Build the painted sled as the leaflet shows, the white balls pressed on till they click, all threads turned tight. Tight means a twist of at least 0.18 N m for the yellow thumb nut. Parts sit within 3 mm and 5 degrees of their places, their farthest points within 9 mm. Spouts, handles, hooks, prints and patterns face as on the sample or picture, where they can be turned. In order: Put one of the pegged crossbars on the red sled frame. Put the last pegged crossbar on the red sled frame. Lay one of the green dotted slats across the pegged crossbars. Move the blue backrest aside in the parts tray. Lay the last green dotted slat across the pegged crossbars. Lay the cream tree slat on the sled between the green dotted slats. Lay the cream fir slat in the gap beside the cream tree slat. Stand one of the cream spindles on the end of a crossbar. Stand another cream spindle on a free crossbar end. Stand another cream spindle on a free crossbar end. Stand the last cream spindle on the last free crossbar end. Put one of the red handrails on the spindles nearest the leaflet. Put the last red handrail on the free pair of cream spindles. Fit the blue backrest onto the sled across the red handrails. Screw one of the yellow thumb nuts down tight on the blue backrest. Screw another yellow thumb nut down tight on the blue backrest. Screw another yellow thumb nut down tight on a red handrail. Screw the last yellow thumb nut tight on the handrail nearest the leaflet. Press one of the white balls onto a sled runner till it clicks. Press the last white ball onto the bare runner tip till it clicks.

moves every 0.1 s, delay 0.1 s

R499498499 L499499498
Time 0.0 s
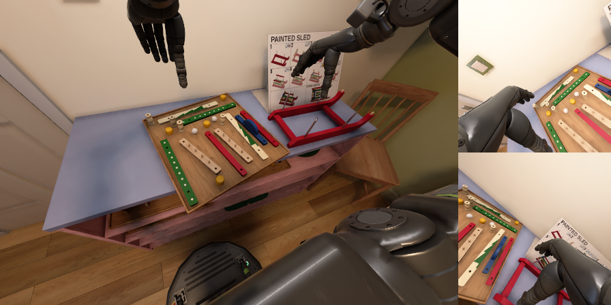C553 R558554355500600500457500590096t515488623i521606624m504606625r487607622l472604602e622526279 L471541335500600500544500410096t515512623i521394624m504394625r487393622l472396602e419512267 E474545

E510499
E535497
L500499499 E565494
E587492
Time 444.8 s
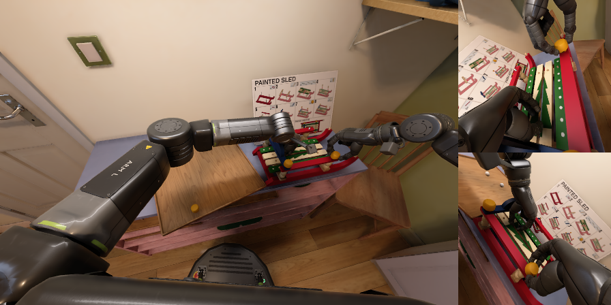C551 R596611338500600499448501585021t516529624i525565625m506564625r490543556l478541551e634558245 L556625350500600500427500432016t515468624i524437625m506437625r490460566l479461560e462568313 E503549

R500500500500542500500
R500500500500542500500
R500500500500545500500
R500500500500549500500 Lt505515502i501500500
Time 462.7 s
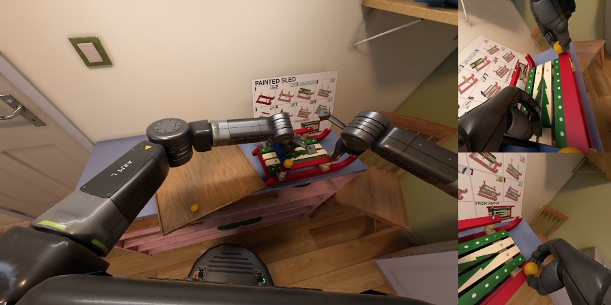C551 R596611338499600502579499561020t514530624i524566626m506564624r490543556l478542551e628567262 L556625350500600500427501432015t515467625i524437626m506437625r490460566l479461560e462569314 E503549

Lt503512502
hold
Ri498488496 Lt503513502i500501500
Rt506519494i498489497
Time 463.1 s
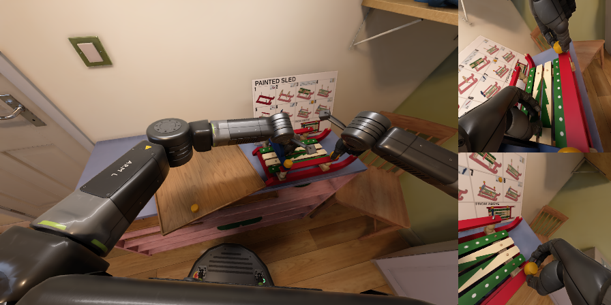C551 R596611338499600502579499561020t515530624i524566626m506564624r490543556l478542551e628567262 L556625350500600500427500432015t514467624i525436626m506437625r490460566l479461560e462569314 E503549

R500500503499499500500t503509498i499495499m500497499
R501499504498498500500t499500500i500501500m500501500 Lt503513502
R501499504498493499500t500499500
R501499503498486499500t500499500i500502500m500502500
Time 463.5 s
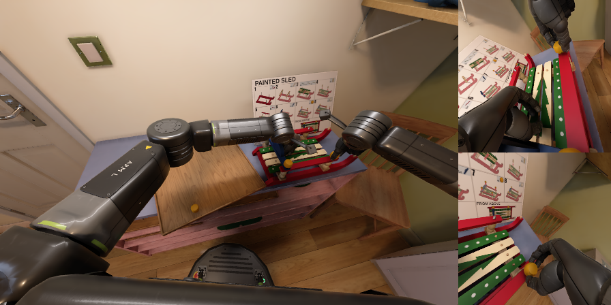C551 R596611338499600501578500563023t514527625i524566626m506564625r490543556l478542551e628567262 L556625350500600500427500432015t514467624i524438626m506438625r490460566l479461560e462569314 E503549

R501500502498471500500t501500499i500503500m500503500 Lt503513502
R500501501499454500500t501499499i500504500m500504500
R501500499500447500500t500499499i500504500
R501500499500449500500
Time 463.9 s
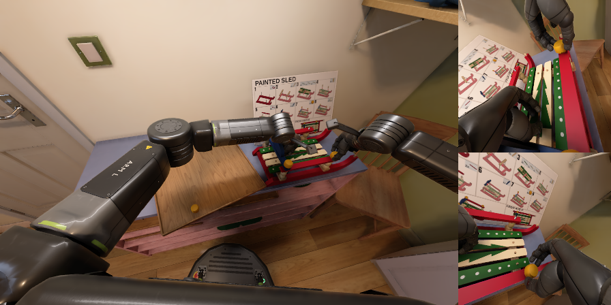C551 R596611338500600500539500592030t515524624i524570626m506568625r490543556l478542551e631563253 L557625350500600500427500432016t514468624i524438626m506438625r490460566l479461560e462569313 E503549

R500500500500453500500i500501500m500501500r500499501l500500501 Li499500500
R499499502500455500500r500498504l500499504
R500499502500457501500i500499500m500501501l500499503
R500499502500458501500t500499501r500498506l501498505 Li500500499
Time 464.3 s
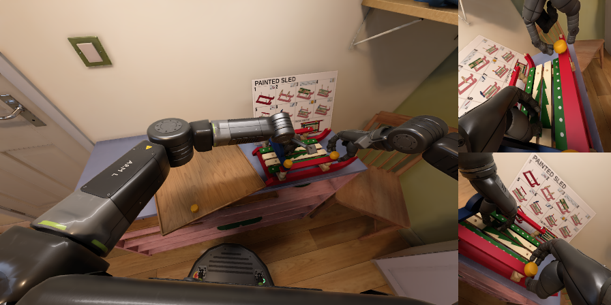C551 R596611338501600500474501596032t515524624i524571626m506569625r490542558l478541553e634559244 L556625350500600500427500432016t514468624i524438626m506438625r490460566l479461560e462569313 E503549

R500500501500457500500r500500504l500500503 Lt504512503
R499500501500456500500m500501500r500500504l500500503e495507520
R499500501500452500500r500500503l500500502 Lm500498501
R499499501500446500500r500500502
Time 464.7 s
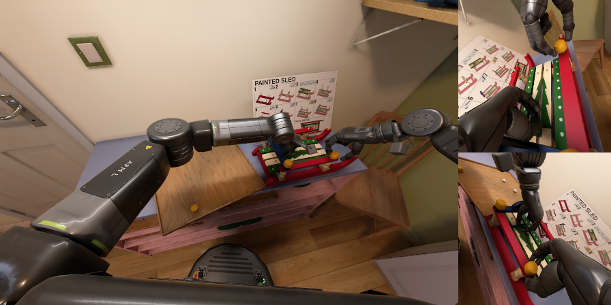C551 R596611338501600499423501563033t515523625i524571626m506570625r490541563l478540557e633561249 L556625350500600500427500432015t514468624i524438625m506438625r490460566l479461560e462569314 E503549

R499500501500442500500r500500502
R499500501500439501500l501500501
R499500501500448500500r500499501e476504547
R499499501500469500500 Lt504513502
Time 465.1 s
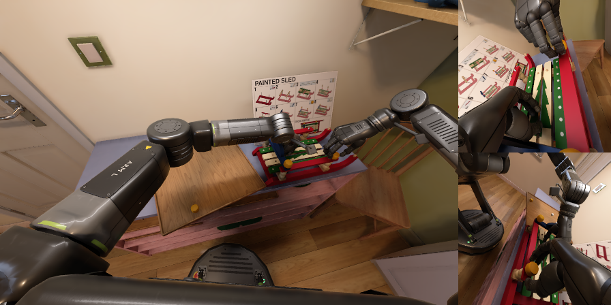C551 R596611338499600500401499487033t515523625i524570626m506571625r490541566l478540559e625567267 L556625350500600500427500432015t514468624i524438625m506438625r490460566l479461560e462569313 E503549

Rl500499501 Lm501499501
hold
hold
R499500500500502499500t500503500i500497500m500498500 Lm500498501
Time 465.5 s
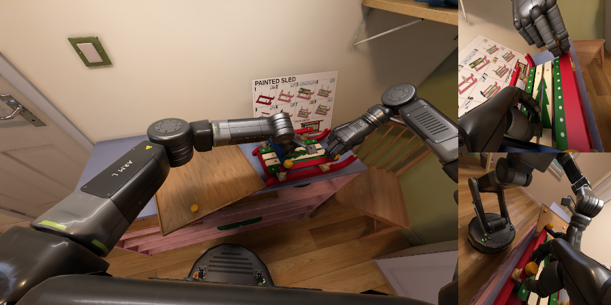C551 R596611338499600500405499470033t515523625i524570626m506571625r490540566l478539560e621566274 L556625350500600500427500432016t515469624i524438625m507438625r490460566l479461560e462569313 E503549

R499500500500505499500t500506500i500494500m500495500 Li500500501
R500500500500510500500t500506500i500494500m500495500
R500499500500518500500t500506500i500499500m500495500
R500500501500536500500t500505500m500500499
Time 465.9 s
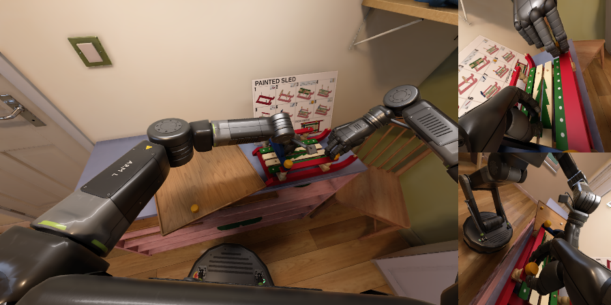C551 R596611338500600500402500480025t515528625i524567626m506568626r490540566l478539560e623567272 L557625350500600500427500432016t515469624i524439625m507438625r490460566l479461560e462569313 E503549

R500500501500551500500t501504499i499495499m500497499e522492456 Li500499500m500497501
R500499500500557500500t501511496i499490497m499493497r500501498l501501498 Li500498500
R500499500500557500500t502517494i498486497m499490497r500500497
R500499501500553500500t503519493i498486496m499490496l501500497 Lt503511503i500498501
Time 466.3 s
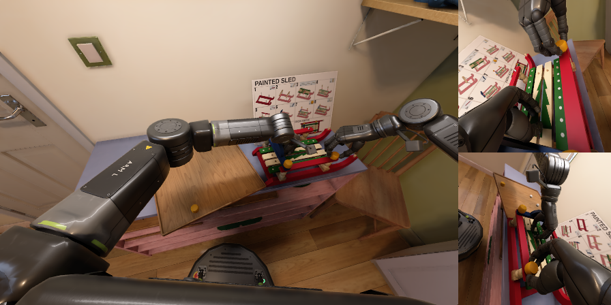C551 R596611338501600499412501547022t514530624i525567626m506566625r490540565l479539559e630564257 L556625350500600500427500432016t515469624i524438625m506438625r490460566l479461560e462569313 E503549

R499498501501547500500r500500497l501500497 Lt503511503
R499499501501543500500m500492497r500500497 Lt503511503
R500499501501541500500r500500497l500500498
R500498502500541500500r500500497l500500498
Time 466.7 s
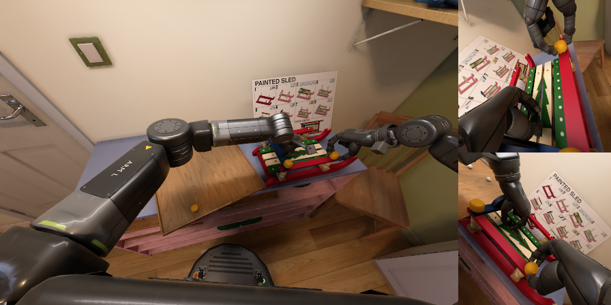C551 R596611338501600499460501592020t515530624i525566626m506564625r490540561l479540555e634559245 L556625350500600500427500432016t515467624i523437626m506437626r490460566l479461560e462569314 E503549

R500499502500541500500
R500499502500545500500r500501497l500501498
R500499502500549500500 Lt503513502m500499501
R500499503500553500500 Lm500500501
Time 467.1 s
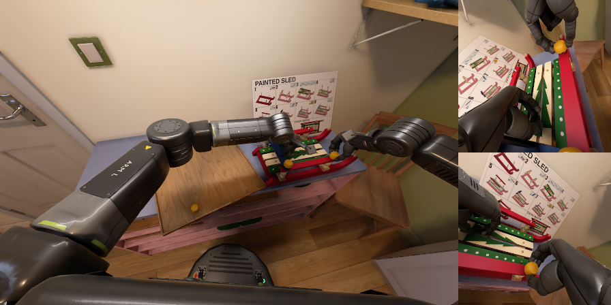C551 R596611338500600499520501598020t515530624i525565626m506564625r490540558l479540553e634560246 L556625350500600500427501432016t515467625i523437626m506436626r490460566l479461560e462569314 E503549

R501499503500558499500m500494498r499501499l500501498 Li501500500
R501498502500547499500e484514539 Lt502513502
R501498502500525499500
R501498502500508499500i498490497r500501499 Li500499500m500499500
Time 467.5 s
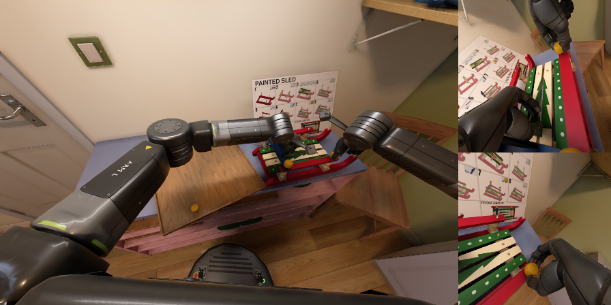C551 R596611338499600500578500563021t514528624i525564625m506564625r490541557l478541551e628567261 L557625350501600500427501432016t515468624i524438626m506437626r490460566l479461560e462569313 E503549

hold
Li499500500
R499500501500500500500
hold
Rt505521494r500501499
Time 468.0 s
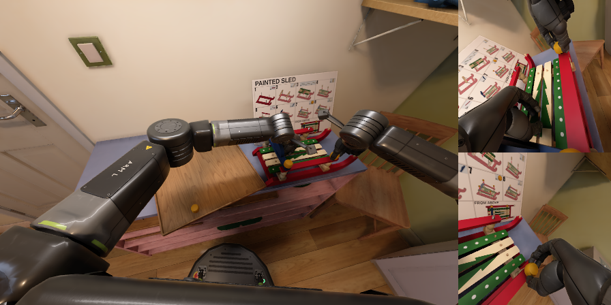C551 R596611338500600501580500560020t513529624i525564625m506564625r490542556l478541551e627568263 L557625350500600500427500432016t514468624i524438626m506437625r490460566l479461560e462569313 E503549

Li500500499m499500500
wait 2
Lt503513502m501500500
Li500500501
Rm500495498
R500499501500499500500t502510498i499495499m500497499
R501499502499497500500t500499500i500501500m500501500 Lm500500501
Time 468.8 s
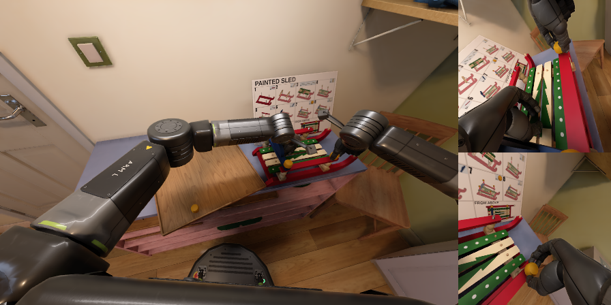C551 R596611338500600501580500560020t514529624i525564626m506564625r490543556l478541551e627568263 L557625350500600500427500432016t514469624i524438625m506438625r490460566l479461560e462569313 E503549

R502499502499491500500
R501499502500485500500t500499500i500502500m500502500
R500500501500471500500t500500499i500503500m500503500 Lt503511502i500498500
R500500501499454500500t500499499i500504500m500504500
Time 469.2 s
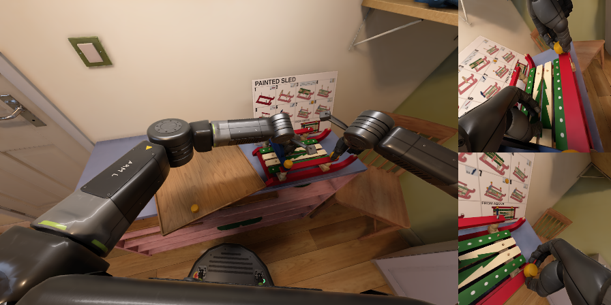C551 R596611338500600500572500569026t514525625i525565626m506565625r490543556l478541551e629567260 L557625350500600500427500432016t514469624i523439625m506438625r490460566l479461560e462569313 E503549

R500500500500446500500t500498499i500504500m500504500r500499502l501498502 Li501498500m500499500
R500500500501449500500i499503500r500498506l500498505 Lt504511502
R499500500501453500500r500499504
R499500501500455501500t501500501r500499507 Lt504510502
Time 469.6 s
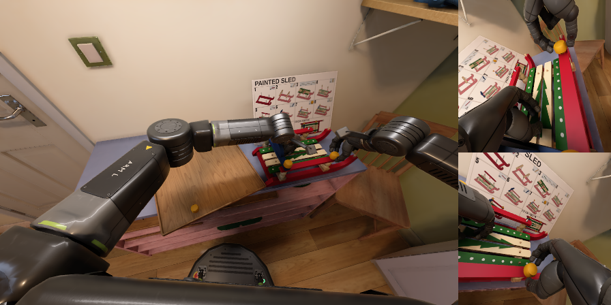C551 R596611338500600500514500599032t514523624i524570626m506569625r490542558l479540553e633561247 L556625350500600500427500432016t514469624i524438625m506438625r490460566l479461560e462569314 E503549

R499499501500456501500l500501503
R500499501501458501500r500499505l500501503 Li500499501
R499499501501457500500
R499500501500456500500
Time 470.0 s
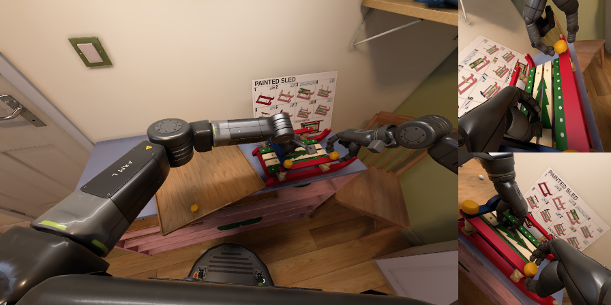C551 R596611338500600500453500588033t515523625i524571626m506570625r490540565l478540557e634560245 L556625350500600500427500432017t514469624i524438625m506438625r490460566l479461560e462569313 E503549

R499499502500452500500l501499502e491511531
R499500501500446500500
R499500501500442500500l501499501 Lt504509502
R498500501500439500500
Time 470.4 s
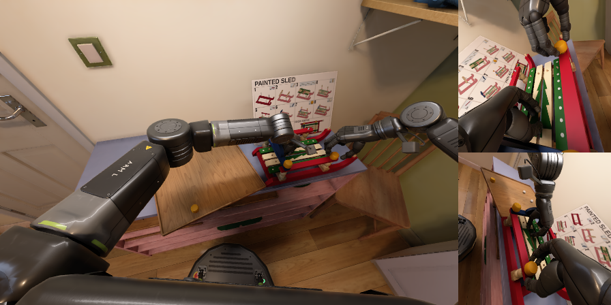C551 R596611338500600500408500539033t515523625i524571626m506570625r490540566l479539560e630564257 L556625350500600500427500432017t514469624i524438625m506437625r490460566l479461560e462569314 E503549

R498500501500448500500e476503546
R499500500500470500500
R500499500499490499500 Lt504508502
hold
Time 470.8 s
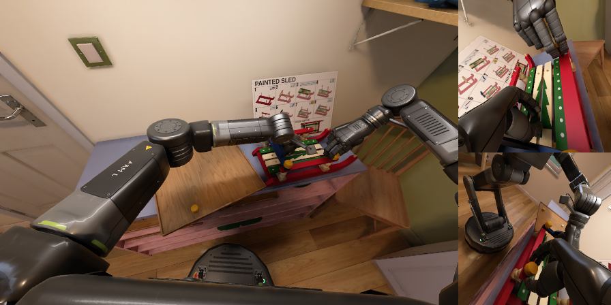C551 R596611338499600501404499471033t515523625i524571626m506570625r490540566l479539560e622567273 L557625350500600500427500432017t514469624i524438625m506437625r490460566l479461560e462569313 E503549

hold
R500500500500502500500t500503500i500497500m500499501 Li499498500
R500500500500505500500t500506500i500494500m500496501
R500500500500511500500t500506500 Lt504507503
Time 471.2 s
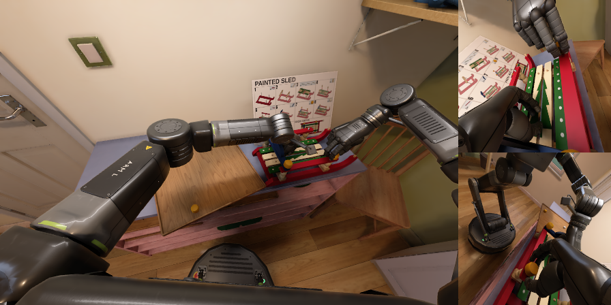C551 R596611338500600500404500471032t515523625i524570626m506570625r490540566l479539560e621567274 L557625350500600500427500432017t514469624i524438625m506437625r490460566l479461560e462569313 E503549

R499500500500519499500t500506500m500494500 Li500499501m500501500
R500500501500535499500t500505499i500500499m500500499
R500500501500550500500i499496499m500497499
R501500501500557500500t501512496i499492498m500494497r500501498l500500498 Lt503510502i501501500
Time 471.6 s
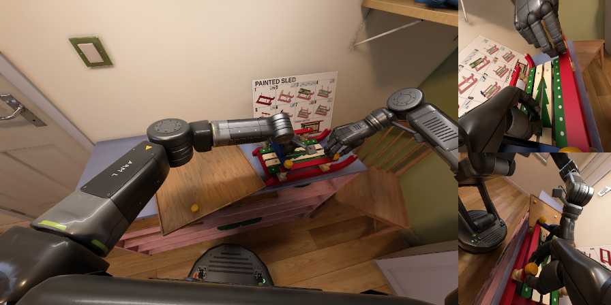C551 R596611338501600500400501500023t515528625i524566626m506567626r490540566l479539560e626567267 L557625350500600500427500432015t515467625i523436626m506438625r490460566l479461560e462569314 E503549

R500499501501557500500t502518494i498488497m500489496r500500497
R500499502501551500500t502519494i498487497m500489496l501500497
R500499502501546501500r500500497 Lt503511501
R500499502500543501500r500500497l501501497 Li500501499
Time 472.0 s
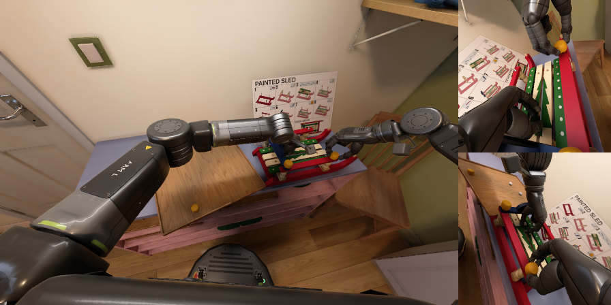C551 R596611338501600499429501570021t515530624i524566626m507566625r490540564l479539558e633562249 L556625350500600500427500432015t515467625i524437626m506438625r490460566l479461560e462569314 E503549

R500499502500542500500r500500497
R500499502500541500500r500500497l500500498 Lt502511502
R500500502500541500500r500500497l500500498e499499505
R501500502500545499500 Lm500499500
